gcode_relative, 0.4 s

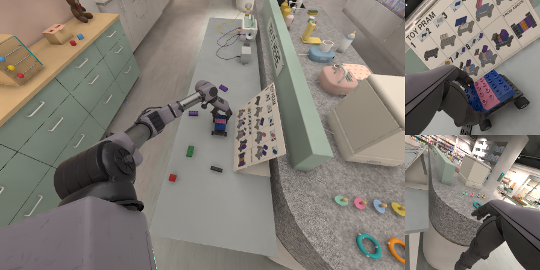R 413 -301 191, 11 24 -96, 94 30 18, 96, tips 15 -12 123, 26 105 124, 5 106 125, -16 106 122, -40 102 103. L 505 560 72, 1 -1 -100, -87 49 -1, 57, tips 15 -11 124, 24 -84 125, 5 -84 124, -12 -43 56, -28 -40 51. Base. Head 68 57. Camera 187 65 770, 20 50 -84, 93 -37 0

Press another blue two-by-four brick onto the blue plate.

T1 G91 G1 X-2.2 Y-1.0 Z0.6 A-0.1 B0.1 C0.0 S96.0
T2 G91 G1 X1.5 Y-1.3 Z5.4 A0.0 B0.0 C0.0 S42.5
